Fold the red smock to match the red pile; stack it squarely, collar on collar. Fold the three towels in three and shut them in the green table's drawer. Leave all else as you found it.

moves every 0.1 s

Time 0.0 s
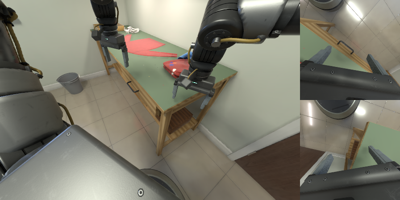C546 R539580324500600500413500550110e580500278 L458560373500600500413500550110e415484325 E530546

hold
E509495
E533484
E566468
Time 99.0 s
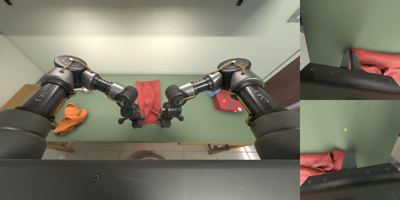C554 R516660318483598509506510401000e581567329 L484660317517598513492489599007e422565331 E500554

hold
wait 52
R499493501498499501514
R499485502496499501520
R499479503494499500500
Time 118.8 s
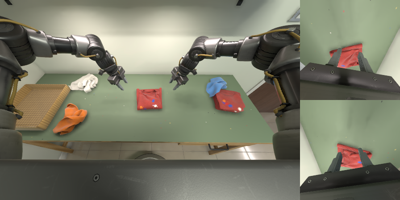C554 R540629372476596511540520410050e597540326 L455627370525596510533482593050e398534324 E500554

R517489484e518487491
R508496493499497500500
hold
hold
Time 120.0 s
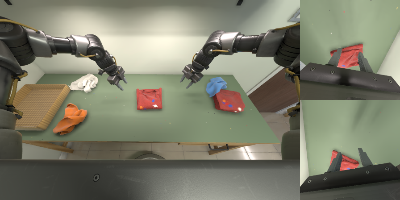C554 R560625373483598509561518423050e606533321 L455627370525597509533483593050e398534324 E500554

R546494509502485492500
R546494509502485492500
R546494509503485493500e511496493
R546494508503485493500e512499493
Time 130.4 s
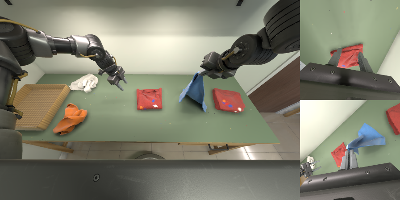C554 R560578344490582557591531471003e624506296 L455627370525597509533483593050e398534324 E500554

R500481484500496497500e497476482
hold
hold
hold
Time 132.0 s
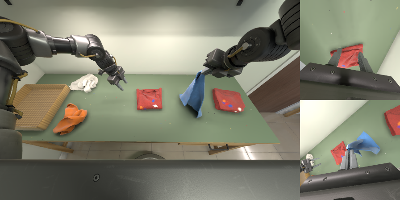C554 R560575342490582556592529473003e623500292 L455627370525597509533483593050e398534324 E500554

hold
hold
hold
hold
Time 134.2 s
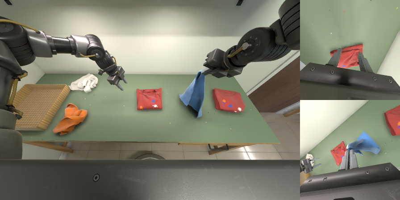C554 R560575342490582556592529473003e623500292 L455627370525597509533483593050e398534324 E500554

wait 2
R500501498
R500510489495499500500
R500521478490499500500
R500528472487499500500
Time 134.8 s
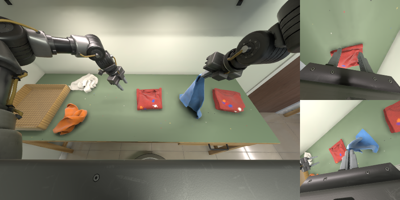C554 R560578338490585551592527472003e623501292 L455627370525597509533483593050e398534324 E500554

R499528472486499501500e500503502
R499526474487498501500e490480491
R499522477489498500500e472453481
R500518479490499500500e456441479
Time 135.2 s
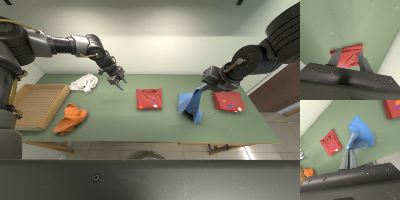C554 R559589328488592536593523470003e618494290 L455627370524597509533483593050e397533323 E500554

R500520478489500501500e463461490
R500522479488500501500e483490504
R501518486491499501500e498506508
hold
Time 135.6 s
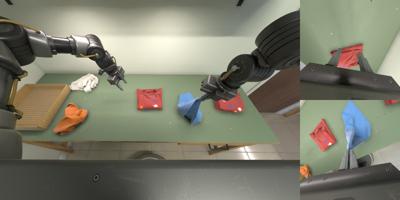C554 R560597320488596523592520467003e610486289 L455627370525597509533483593050e398534324 E500554

R501501499
hold
hold
hold
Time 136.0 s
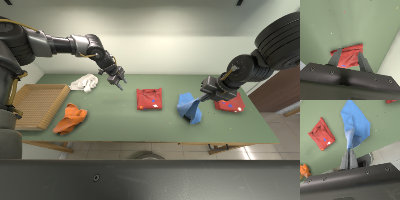C554 R559597320487597522593520468003e610486290 L455627370525597509533483593050e398533324 E500554

hold
hold
hold
hold
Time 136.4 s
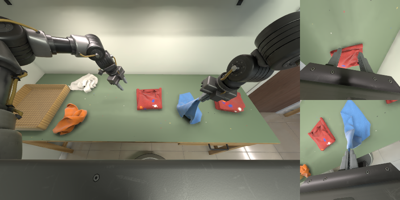C554 R559597320487597522593520468003e610486289 L455627370524597509533483593050e397533324 E500554

hold
hold
R500502499499500500500
R495512493493500503500e511518511
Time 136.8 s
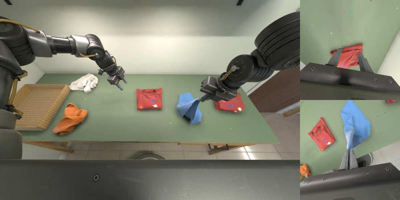C554 R559597320487597522593520468003e610486289 L455627370525597509533483593050e398533324 E500554

R490522486488499506500e522536520
R488529482484499508500e528548524
R489530482484498508500e526551523
R488530482484498508500e523553521
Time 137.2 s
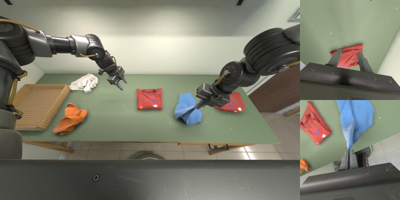C554 R555607314478598504591522465003e619502298 L455627370525597509533483593050e398533324 E500554

R487529482485498508500e520552518
R487529483488498506500e511550518
R487529485492497503500e502545520
R487528486495497501500e494536520
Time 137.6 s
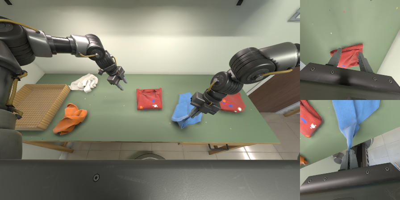C554 R550618308471595487590523464003e623521305 L455627370524597509533483593050e398533324 E500554

R487528487496496500500e489530520
R487528487496496501500e491533517
R487528487496496501500e490535516
R487529487496497501500
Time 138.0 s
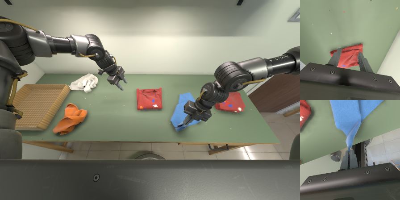C554 R545629302471593480592522468003e620534312 L455627370525597509533483593050e398533324 E500554

R488530488497497500500
R489531489497496500500
R490531490497495501500
R491531491497495501500
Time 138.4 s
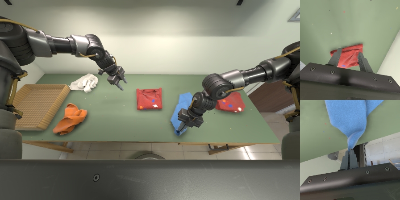C554 R541641298471592474594521472003e614546318 L455627370525597509533483593050e398533324 E500554

R491532491497495501500
R492533491497496501500e484528508
R492531492498496500500
R495521495499497500500
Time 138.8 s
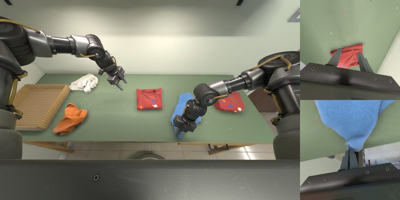C554 R537654295472591468595521477003e608557321 L455627370525597509533483593050e398534324 E500554

hold
R500501499
hold
hold
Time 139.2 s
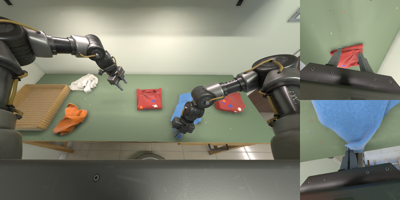C554 R537657294472591468595521478003e607559322 L455627370525597509533483593050e398534324 E500554

R500500499499500500514 L501502500501504500505
R500500499499500500523 L503503500502509500510
L505504500503512500500
L506504500503512500500
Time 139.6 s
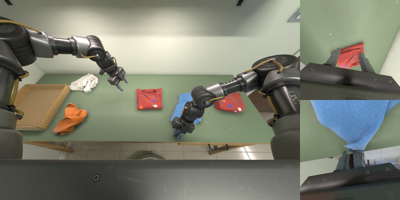C554 R537657294472590467595521478025e607559321 L456628370525596509542481589060e398534324 E500554

R500498500 L506505500503511500500
R501495501 L505505500503511500500
R502486505502500500500 L505505499503512500500
R503478510504500501500 L505504499503512499500
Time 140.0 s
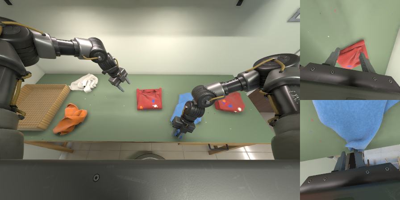C554 R537655295472591468595521478026e608557321 L458630370527596508555478581060e400535325 E500554

R504473513504499502500 L505504499503512499500
R505472513504499502500 L505504500503512500500
R505473512504499502500 L505504500503512500500
R504475514504499502504e509474494 L505504500503511500500
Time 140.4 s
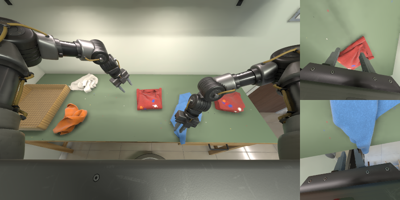C554 R539644300470592473595525480026e613548319 L460632370528596508567474569060e401536325 E500554

R499483525505499501500e500480499 L504505500503511499500
R494492536505498501508e493488503 L505505500503511499500
R491499543505498501500 L505505500503512499500
R492501545505498501505 L505505500503512500500
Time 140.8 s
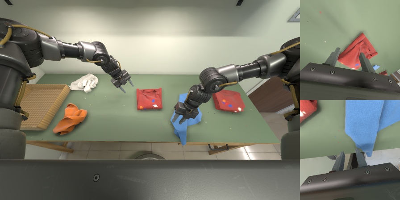C554 R538639312469593478595528484034e612542319 L462633370531595507577471557060e402536326 E500554

R492500545506498501500 L505503501503512500500
R492500544506498501504 L505504500503511500500
R492500543506498501500e486497507 L505504499503511500500
R492500545506499501504e485497507 L505505499503511500500
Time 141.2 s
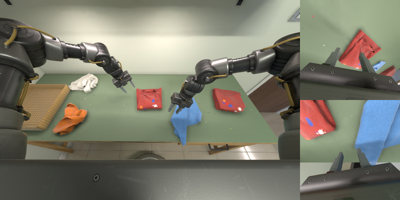C554 R534639329468594484595530489043e606542322 L464635370531595506585469543060e404537327 E500554

R492500545506499501500e483498508 L505504500503512499500e504506502
R491500545506498501505e482500508 L505504500503512499500e502505502
R491501544506498501500e481501508 L505505500503512500500e505505503
R491501544506498501504e481502508 L505505500503511500500
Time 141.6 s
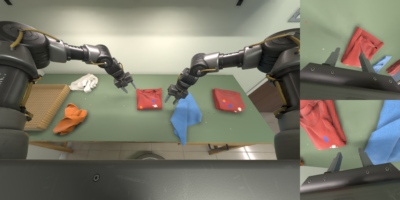C554 R531640347468594490595532494052e599542325 L466637370533594504590467528060e405539327 E500554

R492500545506499501500e480502508 L505504500503512500500e505507502
R492500545506498501504 L505504499503512500500e500508501
R492500544506498501500 L505505499503511499500
R492500541506498501500 L504504500502510499500
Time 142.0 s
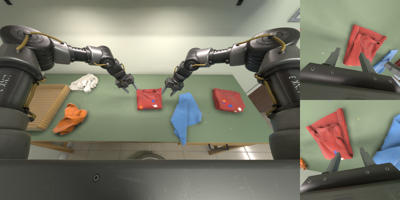C554 R528640364466594496594534499060e591543328 L468639370534594503593466512060e406542328 E500554

R495500527 L503502500501507500500
hold
L501500500
hold
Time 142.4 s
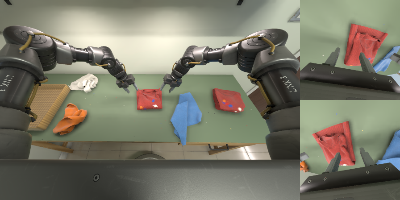C554 R527640371466594499594534500060e587544329 L469639370534594502594466506060e408542328 E500554

hold
R492509503500500500504 L508509503500500500503
R484519507 L517519507
R479526508 L523526508
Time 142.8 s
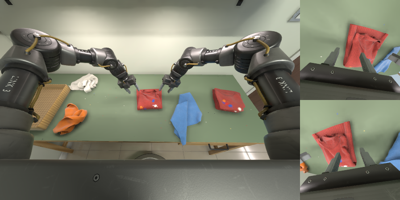C554 R524643372466594499594534500060e584547330 L472643371534594502594466506063e411545330 E500554

R480526509 L521526509
R486521505 L513521505
R493516502 L506516502501500500500
R498513499 L501513500
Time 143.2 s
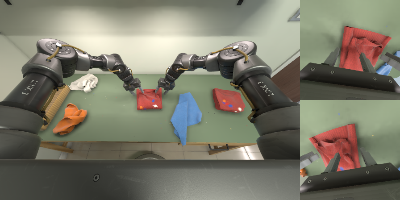C554 R518651374466594499594534500064e576554331 L477651373534594502594466506063e418552331 E500554

R499513499 L501513499
R499514500 L501513500
R499513501 L501513500
R500508500
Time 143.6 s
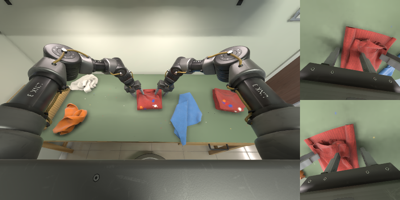C554 R518657375466594499594534500064e574558331 L478657373534594502594466505063e420556331 E500554

L500503500
hold
hold
hold
R499502500500500500494 L502501500500500500493
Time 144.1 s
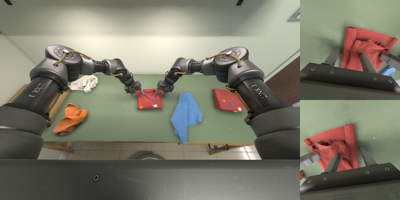C554 R518657375466594500594534501063e574558331 L478657373534594502594466505063e420557331 E500554

R497502500500500500487 L503501500500500500487
R496503500 L504502500
R495503500499500501481 L504502501500500500489
R496502500 L504502501
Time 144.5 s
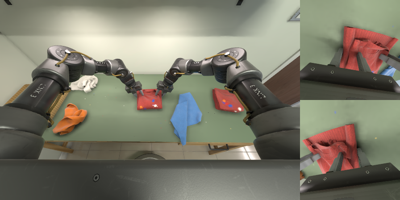C554 R517658375466594499594534500044e573559331 L479658373534594502594466505044e421557331 E500554

R495502500500501500494 L504501500500500500494
R495502500 L504501500
R496501500500500500494 L503502500500500499494
R495502500 L503502500
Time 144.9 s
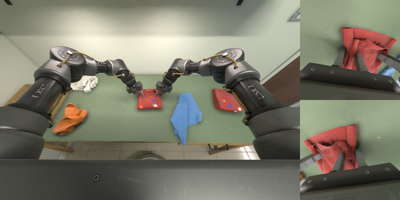C554 R515659374466594499594534500033e572559332 L481658373534594502594466505032e422558332 E500554

R496502500500500501492 L503502500500500500492
R496501500 L504501501
R498501501500500500491 L503501501500500500491
R497500500 L503500501
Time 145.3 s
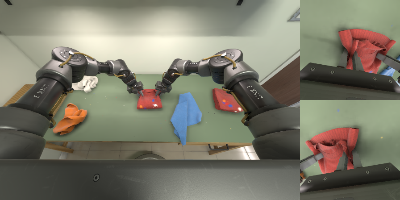C554 R514659375466594499594534500016e571560332 L482659374534594502594466505016e423558332 E500554

R497501500500500500493 L502500500500500500493
L502500500
R499501501500500500495 L502501500500500500495
R499501501500500500495 L502501501500500500495
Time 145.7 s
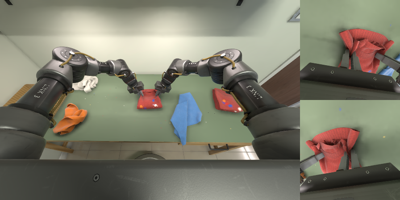C554 R513658375465594499594535500008e570560332 L483658374534594502594466505007e424558332 E500554

R499502501 L502502500
R499502501 L501502500
hold
hold
R500501501 L501501500
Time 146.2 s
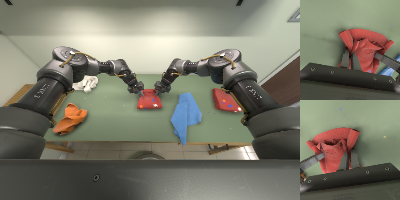C554 R513658375465594499594535500008e570560332 L483658374534594502594466505007e424558332 E500554

R500496500 L500496500
R500490499 L500490499
R501486498 L500486498
R501484498 L500485497
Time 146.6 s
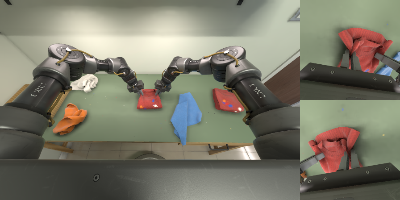C554 R513655374466594499594534500008e571558332 L483654373534594502594466505007e423556332 E500554

R501483498 L500484497
R501483497 L500483497
R500479495e507481501 L500479495
R500475493 L500475493e492477499
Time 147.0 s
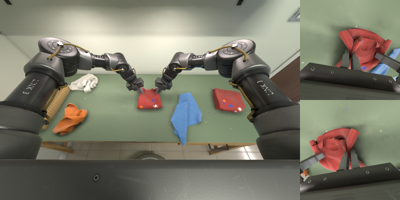C554 R513647372466594499594534500008e574552331 L483647371534594502594466505007e421550331 E500554

R500472492 L500472491e491476498
R501472490 L500472490
R501472490 L501472490
R501472491 L500473491
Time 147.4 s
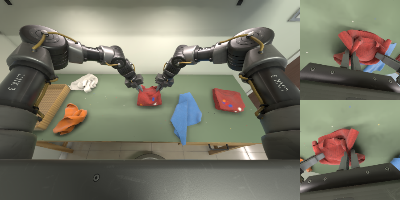C554 R513637369466594500594534500008e578544331 L483636368534594502594466505007e417542331 E500554

R500473491 L500472491
R500473491 L500472490
R500472490 L500472490
R500472490 L501473491
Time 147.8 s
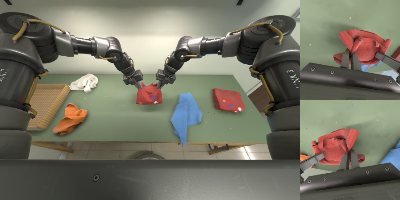C554 R513626365466594500594534500008e582536329 L483626364534594502594466505007e414535329 E500554

R500472491 L501472491
R501472491 L500473491
R500473490 L500472491
R500474491 L500474491e496480494
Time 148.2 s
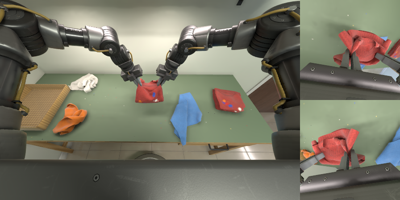C554 R513615362466594499594534500008e585529327 L483615361534594502594466505007e411527327 E500554

R500483494 L501483493
L500493497
hold
hold
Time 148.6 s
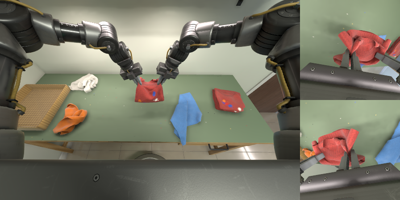C554 R513612361466594499594534500008e586527326 L483612360534594502594466505007e410524326 E500554

L500500500
hold
hold
hold
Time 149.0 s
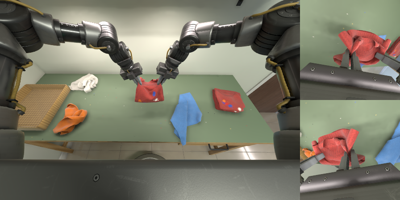C554 R513612361466594499594534500008e586527327 L483612360534594502594466505007e410524326 E500554

hold
hold
hold
hold
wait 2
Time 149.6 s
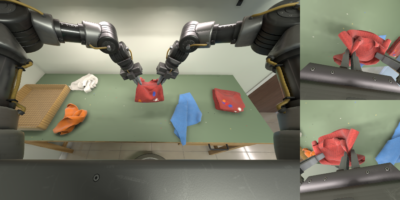C554 R513613361466594499594534500008e586527327 L483612360534594502594466505007e410524326 E500554

hold
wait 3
R500501500 L500501500
R500508500e499505499 L500508500e500508500
R500517500e499514499 L500517500e500516500
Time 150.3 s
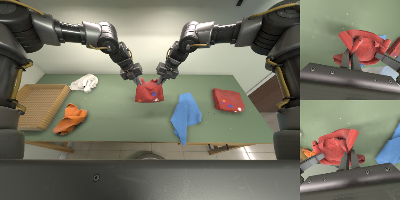C554 R513613361465594499594535500008e586527327 L483613360534594502594466505007e410524326 E500554

R500523500e499521499 L500523500e500523500
R500522500e500522499 L500522500e500522499
R500516500e500518499 L500517500e500518499
R500507499 Le500509500
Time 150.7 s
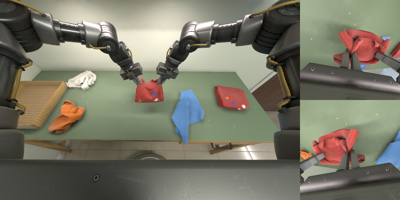C554 R513612361466594499594534500008e585525326 L483612360534594502594466505007e411523325 E500554

hold
hold
hold
hold
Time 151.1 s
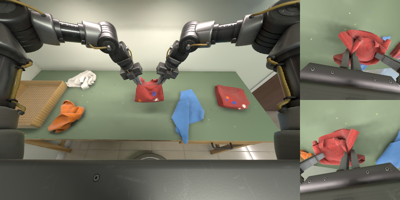C554 R513612361466594499594534500008e585526326 L483612360534594502594466505007e411524326 E500554

hold
hold
hold
B500500497
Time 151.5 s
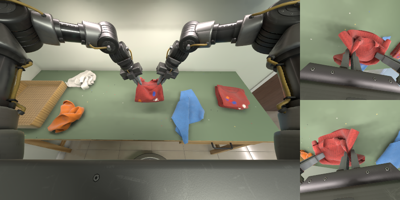C554 R513612361466594499594534500008e585526326 L483612360534594502594466505007e411524326 E500554

B500500491
R501500500 B500500483
B500500476
R502500500 B500500470
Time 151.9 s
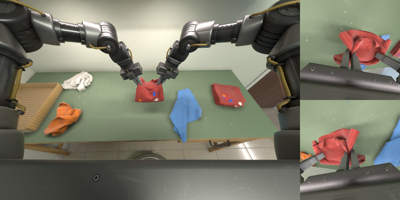C554 R513612361466594499594534500008e586526326 L483612360534594502594466505007e411524326 E500554

B500500464
R501500500 L501500500 B500500458
B500500452
B500500447
